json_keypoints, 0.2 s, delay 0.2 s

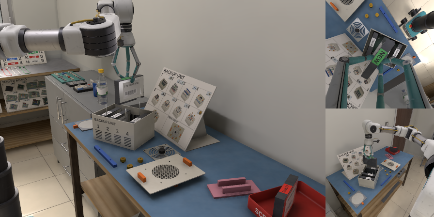R 558 -159 1101, 2 1 -100, -36 93 1, 13, tips 0 -27 198, 3 6 194, -2 5 199. Base. Camera -37 -1368 1463, 51 79 -35, 84 -54 1
{"arm": {"points": [555.5, -160.8, 1221.5, 563.8, -174.8, 1101.4, 551.7, -143.7, 1101.6], "thumb": [0.0, -26.8, 198.1], "index": [3.2, 6.1, 194.3], "middle": [-2.4, 4.9, 199.1]}, "base": [0.0, 0.0, 0.000]}

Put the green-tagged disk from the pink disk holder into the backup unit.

{"arm": {"points": [548.7, -157.7, 1219.6, 565.1, -186.7, 1099.4, 536.3, -125.1, 1099.8], "thumb": [2.0, 16.3, 181.0], "index": [-26.2, -14.8, 174.7], "middle": [25.5, -36.1, 172.4]}, "base": [-0.1, 0.1, 0.000]}
